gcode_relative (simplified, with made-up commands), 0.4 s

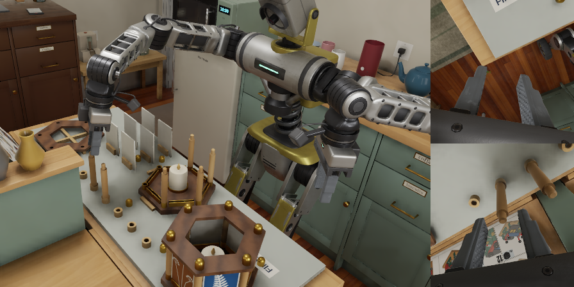R 617 -121 154, 16 -6 -99, 34 94 0, 38. L 366 397 231, 0 0 -100, -65 -76 0, 38. Base. Camera 1009 726 735, -60 -61 -52, -75 66 8

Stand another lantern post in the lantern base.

T1 G91 G1 X3.2 Y-1.1 Z-16.5
